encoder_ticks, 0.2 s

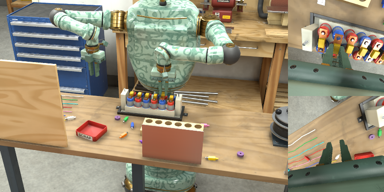R joints 119 71 -109 133 -117 105 -138, 348 -291 176, 0 0 -100, 25 97 0, 21. L joints 91 25 -92 119 119 -108 -52, 364 59 114, -1 0 -100, 0 -100 0, 15. Torso joints 341. Base. Camera 1828 294 917, -85 -19 -49, -21 98 -1
3398,2858,807,3566,721,3241,483,21,3085,2334,1004,3399,3397,822,1458,15,341,0,0,2048

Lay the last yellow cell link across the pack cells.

3398,2858,807,3566,721,3241,482,21,3064,2333,997,3393,3368,829,1451,0,341,0,0,2048
